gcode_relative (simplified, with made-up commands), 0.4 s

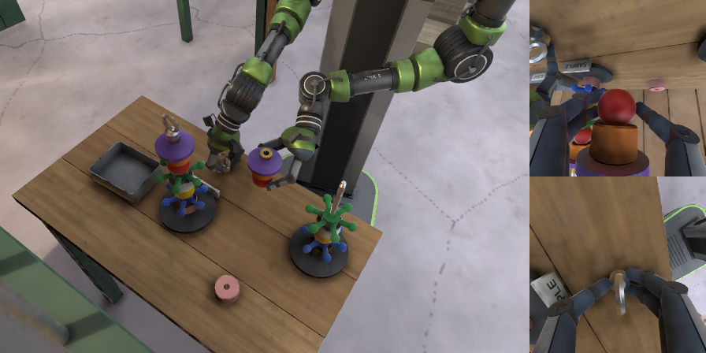R 336 -292 17, 0 0 -100, -86 51 0, 19, tips 0 -18 144, 12 19 146, -12 17 145. L 409 -162 122, 65 -52 -56, 62 78 0, 44, tips 0 30 145, 12 -30 147, -12 -30 146. Base. Camera 945 -41 880, -57 -13 -81, -29 96 5

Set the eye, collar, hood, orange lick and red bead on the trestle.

T1 G91 G1 X0.0 Y0.0 Z0.0 A0.0 B0.0 C0.0 S4.3
T2 G91 G1 X-7.3 Y-11.1 Z-65.9 A0.0 B0.3 C1.4 S28.7
